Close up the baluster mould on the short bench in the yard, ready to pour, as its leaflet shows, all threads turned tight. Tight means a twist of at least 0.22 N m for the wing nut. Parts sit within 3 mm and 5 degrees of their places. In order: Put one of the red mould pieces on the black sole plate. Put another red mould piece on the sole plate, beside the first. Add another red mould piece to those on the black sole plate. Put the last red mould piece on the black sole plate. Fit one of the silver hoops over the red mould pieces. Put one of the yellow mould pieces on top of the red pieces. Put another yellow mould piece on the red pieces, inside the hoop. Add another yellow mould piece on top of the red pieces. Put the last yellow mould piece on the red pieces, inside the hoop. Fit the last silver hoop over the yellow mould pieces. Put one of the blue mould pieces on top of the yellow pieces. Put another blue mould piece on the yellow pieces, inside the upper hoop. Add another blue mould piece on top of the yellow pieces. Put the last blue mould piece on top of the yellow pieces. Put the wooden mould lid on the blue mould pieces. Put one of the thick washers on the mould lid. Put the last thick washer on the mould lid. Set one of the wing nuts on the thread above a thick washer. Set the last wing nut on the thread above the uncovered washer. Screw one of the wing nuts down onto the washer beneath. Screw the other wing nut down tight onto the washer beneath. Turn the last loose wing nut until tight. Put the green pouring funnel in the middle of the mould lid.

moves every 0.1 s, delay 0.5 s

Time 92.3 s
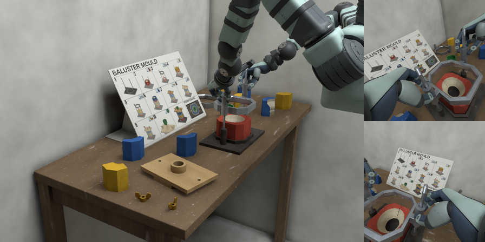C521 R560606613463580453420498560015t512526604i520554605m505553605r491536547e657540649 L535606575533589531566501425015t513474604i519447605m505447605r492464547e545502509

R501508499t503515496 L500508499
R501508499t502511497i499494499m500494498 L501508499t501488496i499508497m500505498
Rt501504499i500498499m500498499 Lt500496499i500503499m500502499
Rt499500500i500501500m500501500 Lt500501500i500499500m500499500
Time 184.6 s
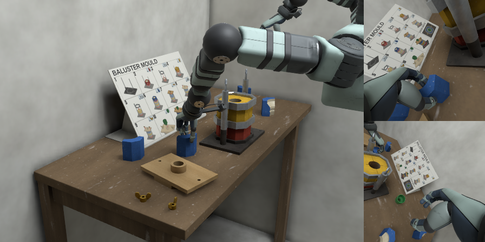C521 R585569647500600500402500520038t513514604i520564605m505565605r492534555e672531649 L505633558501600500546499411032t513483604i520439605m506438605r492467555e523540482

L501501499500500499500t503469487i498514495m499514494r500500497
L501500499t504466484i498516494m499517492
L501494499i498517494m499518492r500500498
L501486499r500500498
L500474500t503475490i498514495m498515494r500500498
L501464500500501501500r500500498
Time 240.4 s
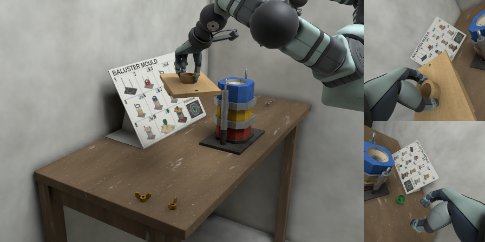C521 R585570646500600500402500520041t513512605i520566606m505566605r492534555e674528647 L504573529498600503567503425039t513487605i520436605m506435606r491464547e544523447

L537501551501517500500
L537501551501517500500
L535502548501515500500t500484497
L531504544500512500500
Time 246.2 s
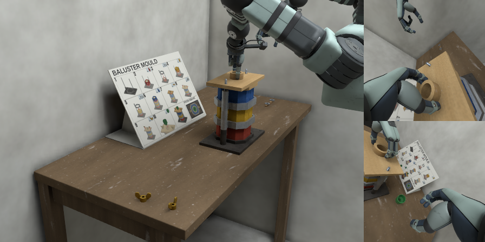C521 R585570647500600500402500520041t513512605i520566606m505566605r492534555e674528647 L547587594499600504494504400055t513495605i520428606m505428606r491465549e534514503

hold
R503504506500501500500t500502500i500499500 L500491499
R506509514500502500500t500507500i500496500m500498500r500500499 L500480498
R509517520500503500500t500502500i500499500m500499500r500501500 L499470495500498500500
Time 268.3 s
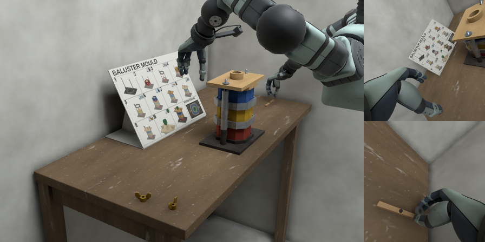C521 R608637703498600503444496583017t512524605i520554606m506553606r492535551e672547653 L507570523500600500562500422066t513500605i520422606m505422606r491466555e546527442

R475471453500485500500
R475472452500484500500
R475472451499484500500
R475472451499484500500
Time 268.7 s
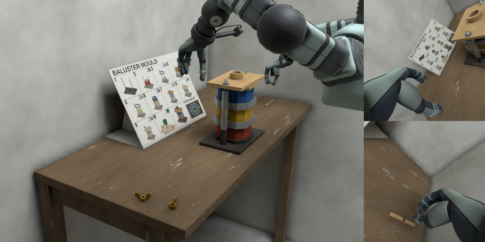C521 R602622692497600503434496575017t513524605i520554606m506553606r492535551e681550650 L507570523500600500562500422066t513500605i520422606m505422606r491466555e546526442

R474472452500484500500
R474472452500484500500
R475473452499485500500
R475473452499485500500
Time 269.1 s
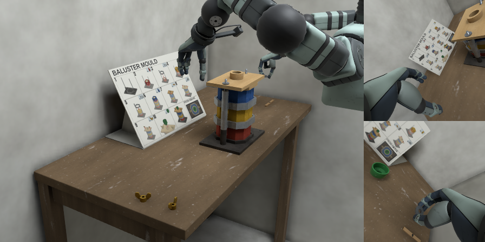C521 R590607670497600503418496557017t513524605i520554606m506553606r492535551e678543650 L507570523500600500562500422066t513500605i520422606m505422606r491466555e546526442

R475473451500485500500e472470490
R475473452500486500500e471472488
R476476454499488500500
R478480458499490500500
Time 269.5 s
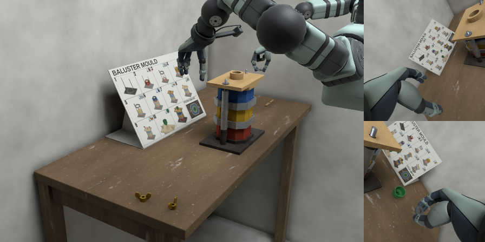C521 R580596652496600502408496539017t513524605i520554606m506553606r492535551e669528649 L507570523500600500562500422066t513500605i520422606m505422606r491466555e546526442

R482488465500492500500
R487496473500494500500
R493505484
R498511494
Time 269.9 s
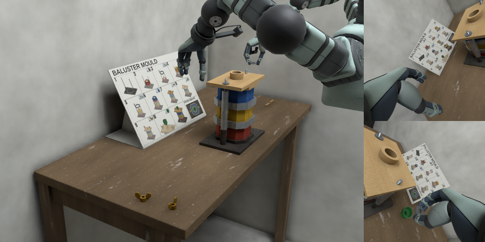C521 R568583629497600501401496516017t513524605i520554606m506553606r492535551e656515645 L507570523500600500562500422066t513500605i520422606m505422606r491466555e546527442

R501509500
hold
R501501500500500501500
hold
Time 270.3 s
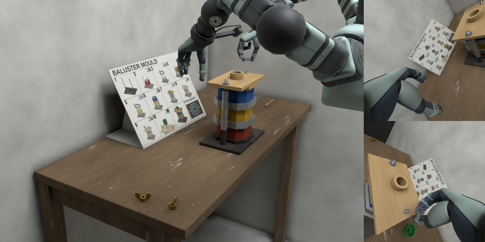C521 R559577614497600500400497504017t513524605i520554606m506553606r492535551e646507639 L507570523500600500562500422066t513500605i520422606m505422606r491466555e546527442

hold
hold
hold
R502501500
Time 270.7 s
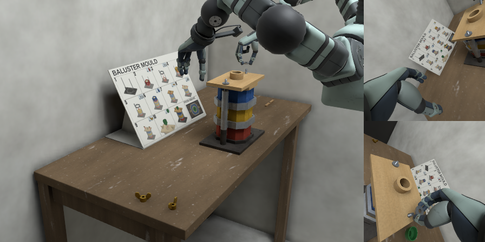C521 R558580613497600500400497503017t513524605i520554606m506553606r492535551e643507639 L507570523500600500562500422066t513500605i520422606m505422606r491466555e546527442

Rt500507498i500496499m499496498
hold
hold
hold
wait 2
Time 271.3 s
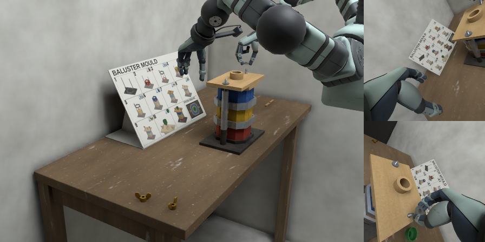C521 R558580613496600500400496503017t513524605i520554606m506553606r492535551e644507639 L507570523500600500562500422066t513500605i520422606m505422606r491466555e546527442

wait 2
R502504500498500500500
R503508500497500500500
R503510501497500501500
R503509500498500501500
R502507500
R501506500499500500500
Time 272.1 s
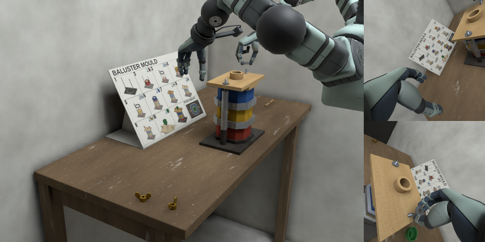C521 R558580613496600500400496503017t513524605i520554606m505552605r492535551e644507639 L507570523500600500562500422066t513500605i520422606m505422606r491466555e546527442

R501505500
R501504500
hold
R501502499
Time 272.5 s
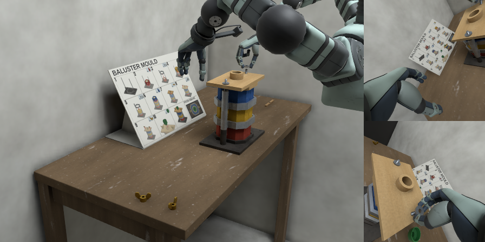C521 R559583613496600496400496503017t513524605i520554606m505552605r492535551e644510641 L507570523500600500562500422066t513500605i520422606m505422606r491466555e546527442

hold
hold
hold
R501503500
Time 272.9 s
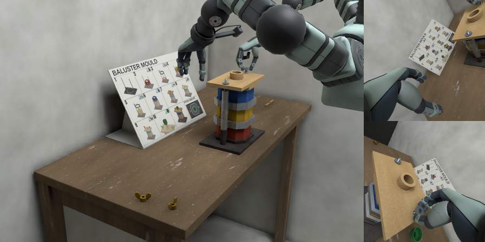C521 R559585613496600495400496503016t513524605i520554606m505552605r492535551e644511642 L507570523500600500562500422066t513500605i520422606m505422606r491466555e546527442

R501506500t500505499m500498500
Rt500502500i500499500m500499500
Rt500499500i500501500m500501500
hold
Rt500499500i500501500
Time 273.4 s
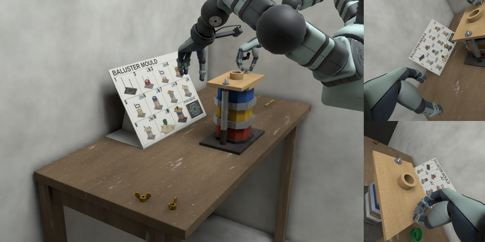C521 R559586613496600495400496503016t513524605i520554606m505552605r492535551e644511642 L507570523500600500562500422066t513500605i520422606m505422606r491466555e546527442

Ri500501500m500501500
Rt500497500i500503500m500503500
Rt500494500i500506500m500508500r500500501
Rt500492500i500509500m500510500r500499503
